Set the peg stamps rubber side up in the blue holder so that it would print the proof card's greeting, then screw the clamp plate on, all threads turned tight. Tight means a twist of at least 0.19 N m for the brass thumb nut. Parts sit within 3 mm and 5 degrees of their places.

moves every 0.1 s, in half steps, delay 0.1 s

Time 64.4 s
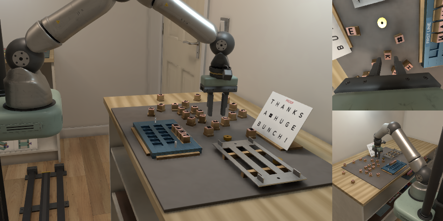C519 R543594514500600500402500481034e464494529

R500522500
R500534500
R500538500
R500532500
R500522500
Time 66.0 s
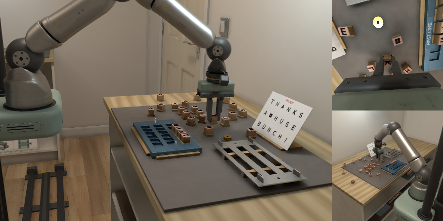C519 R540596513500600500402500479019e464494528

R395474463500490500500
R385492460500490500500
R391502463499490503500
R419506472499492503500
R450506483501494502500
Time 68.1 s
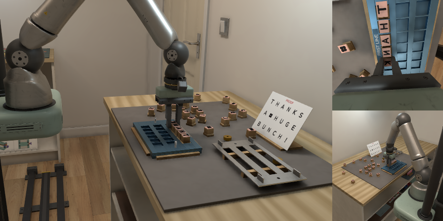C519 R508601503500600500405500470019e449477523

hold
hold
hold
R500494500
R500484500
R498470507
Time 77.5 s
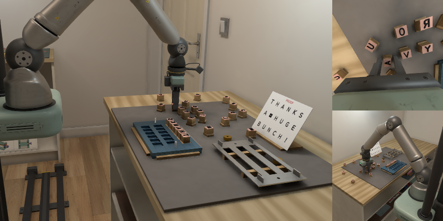C519 R511604562500600500509500400019e450481539

hold
R500494500
R500482500
R500464487500506500500
R497448467500514500500
R496446438500528500500
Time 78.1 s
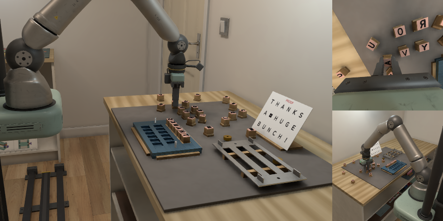C519 R511601562500600500509500400019e448479538

R495458405500542500500
R496476381500550500500
R495492371500554500500
R494498369500558500500
R494500369498558501500
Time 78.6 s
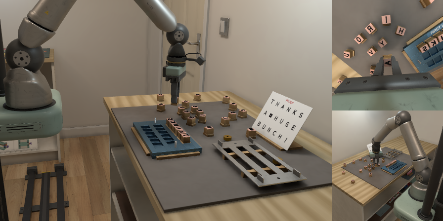C519 R510590538500600500474500403019e441472529

R494500369498556501500
R496500368500556500500
R495500367500556500500
R493500367500558500500
R495500377500554500500
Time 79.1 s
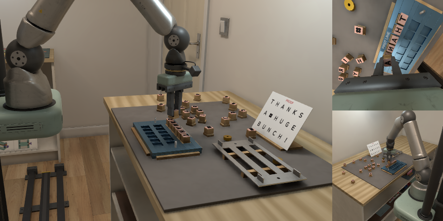C519 R508590498500600500424500435019e442472518

R496500394498546501500
R497506421498534501500
R499516454500520500500
R499522477500510500500
R500524494
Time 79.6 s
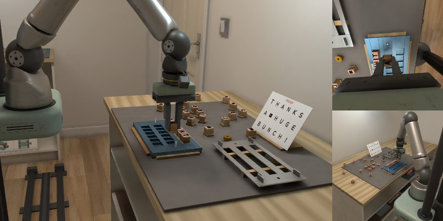C519 R506592473500600501405500468019e447476509

R500518500
hold
R500502500
hold
hold
R500508500
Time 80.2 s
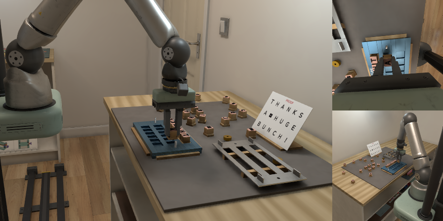C519 R506595472500600500405500470019e448478509

R500516500
R500522500
R501522502
R498518501
R497512499
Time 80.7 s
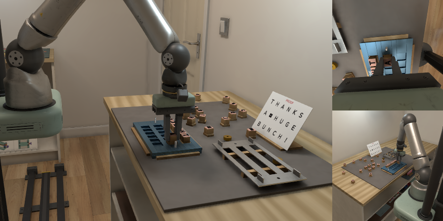C519 R506599472499600500405500470019e451480508

hold
hold
R498502501498500501512
hold
hold
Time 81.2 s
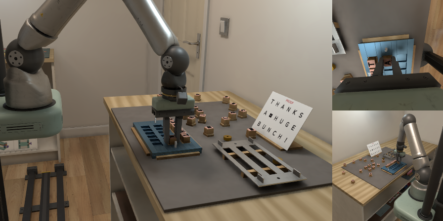C519 R506601473500600500405500470031e451480508

hold
R502496499
R502488499
R500478500
R498466501
R501458502
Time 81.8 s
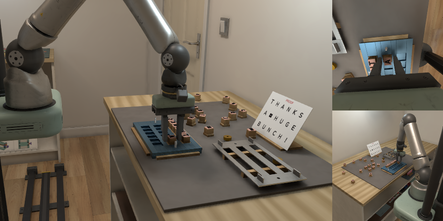C519 R506599472499600500405499470031e450479509

R506466506500508500500
R515482514500520500503
R532494527500540500500
R546498542500562500500e523518530
R558502554500578500500
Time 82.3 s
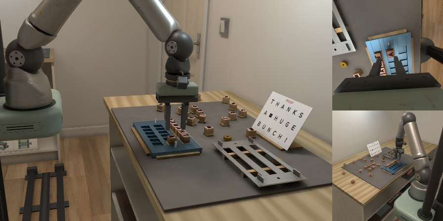C519 R510592476500600500401500486034e449477513

R564502559500588500500
R568506564500592500500
R567506562499592498500
R561506557499586498500
R554506549499576498500
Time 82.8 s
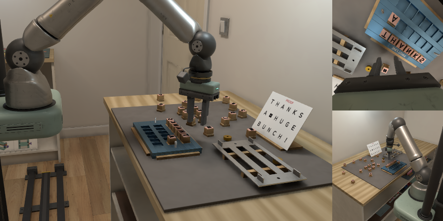C519 R527593492499600500422500562034e458487526

R539506535500554500500
R525504523500534500500
R510502509499516498500
R503500503
hold
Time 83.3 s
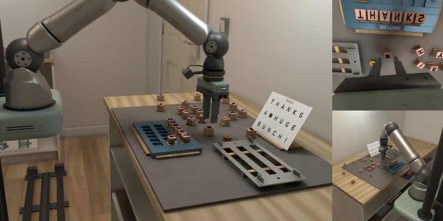C519 R536594500500600500456500590034e463494534

hold
R499512498
R499524498
R499534498501500502500
R498538501
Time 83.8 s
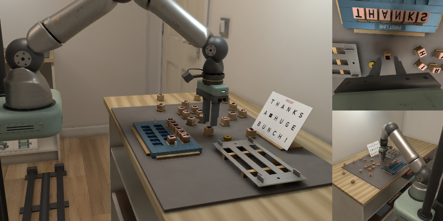C519 R536597500500600500456500590034e464495534

R500532500
R500524500
R500512500
R500504500502500499466
hold
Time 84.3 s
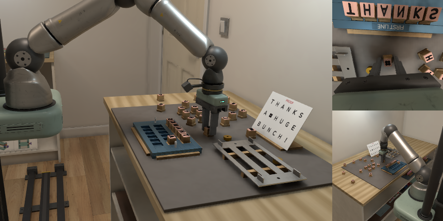C519 R536604500499600500456500590034e466499533

hold
hold
R500496500
R500486500
R497472499500496500500
R484448491500480500500
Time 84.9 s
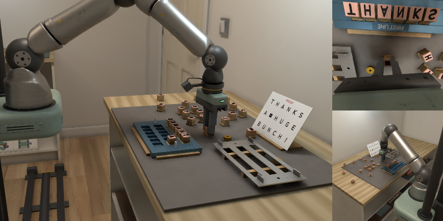C519 R536602500500600501456499590019e466498533

R467432477500458500500
R446438463500432500500
R430458454500412500500
R421482448500400500500
R419502447498396501500
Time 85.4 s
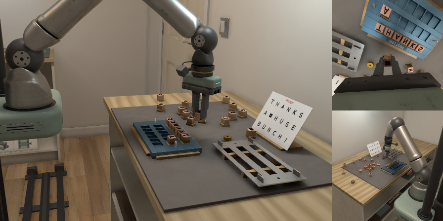C519 R525588493500600500419500559019e455483527

R425518451499400503500
R430522456501410502500
R449520467500434500500
R468514479500458500500
R486506490500478500500
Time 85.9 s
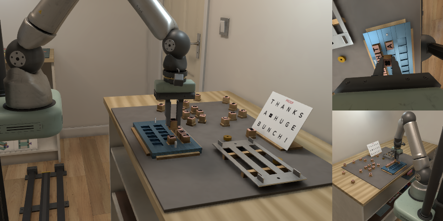C519 R506592480500600500402500478019e445475514

hold
hold
hold
hold
R500508500
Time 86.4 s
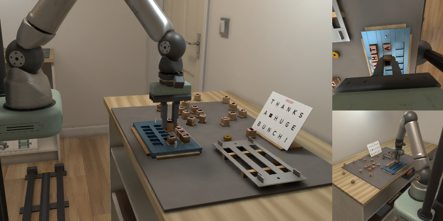C519 R504592479500600500405500469019e444474512

R501518502498500501500
R501526502
R500528500
R499526498
R500522500
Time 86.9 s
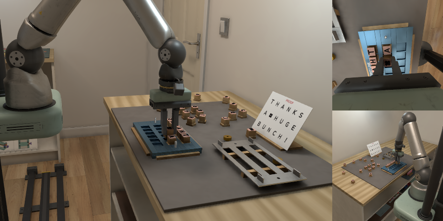C519 R504598479500600499405500469019e447476512

R500514500
R497510499
hold
hold
hold
R500500500501500502512
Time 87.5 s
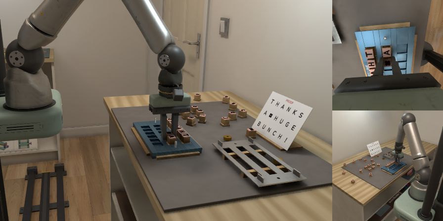C519 R504601479500600499405500469019e449478511

hold
hold
hold
R500494500
R500484500
R498470501
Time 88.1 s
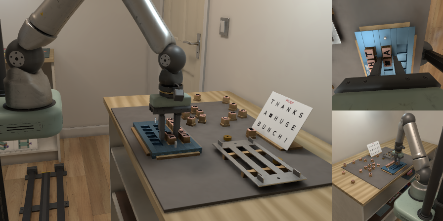C519 R504601479499600500405499469031e449478511

R500458500
R504460507500506500500
R510476524500516500500
R523490549500530500503
R537498578500548500500
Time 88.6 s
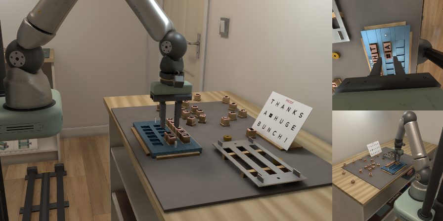C519 R505592480499600500404499472031e445474514

R547502602500564500500
R551504616500572500500
R551506614500572500500
R549508608500568500500
R540506588499556498500
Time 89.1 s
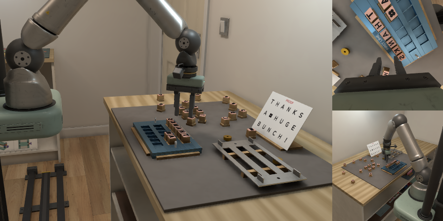C519 R517592508499600500405499531034e450479532

R527504561499538498500
R515502531502522499500
R506502511
hold
hold
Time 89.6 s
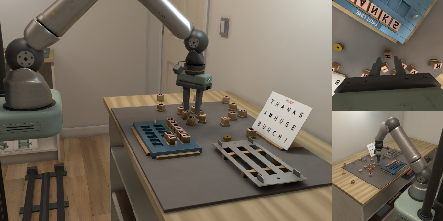C519 R524594523499600500420499560034e452484541

R500510500
R500524500499500498500
R500534500
R500536500
R500532500
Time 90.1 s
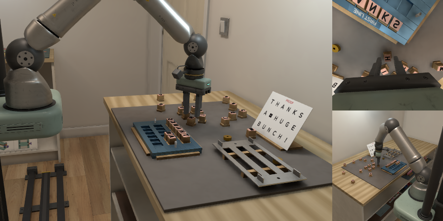C519 R524598523500600500420500560034e454485542

R500524500
R499512498
R499504498500500500466
hold
hold
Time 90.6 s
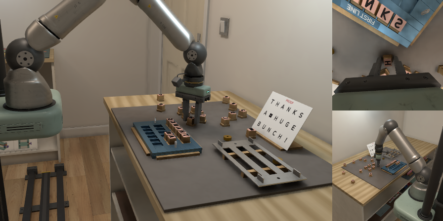C519 R524603522500600500420500560023e456488542

hold
R500498500
R500490500
R499478498500498500500
R492462488500490500500
R482450470500478500500
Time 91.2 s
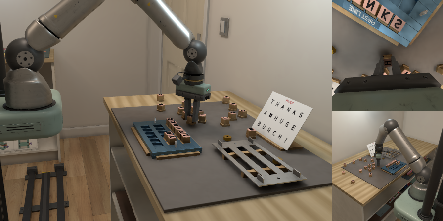C519 R524602522500600500420500559019e455487542

R466452444500460500500
R455464422500442500500
R445482406500430500500
R441496400500426500500
R445504405498430501500
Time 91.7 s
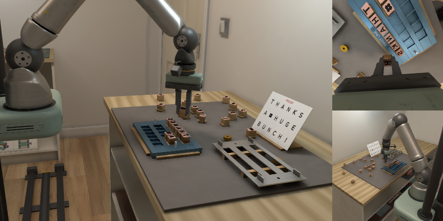C519 R515591508501600500404501527019e446476529

R451508417499438503500
R466508442501454502500
R479504463500472500500
R490502484
R497500497500496500500
